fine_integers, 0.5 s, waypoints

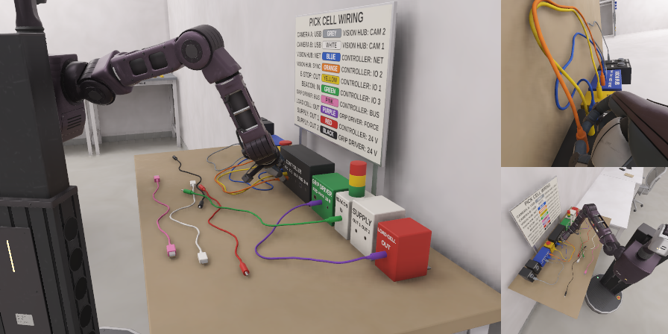R 148 -627 37, 34 -56 -75, 89 45 7, 3, tips 15 26 91, 17 46 91, 6 38 53, -9 36 47, -18 35 43. Base. Camera -940 -707 417, 94 15 -30, 15 -99 -2
14842,-62738,3684,13224,20847,-4049,326,1483,2602,9052,1703,4585,9112,566,3791,5294,-854,3581,4679,-1841,3545,4285,0,0,0

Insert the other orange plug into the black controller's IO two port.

15000,-63546,3568,13162,20932,-3986,0,1532,4050,8352,1813,3283,8312,567,3798,5296,-862,3597,4648,-1812,3546,4290,0,-11,4
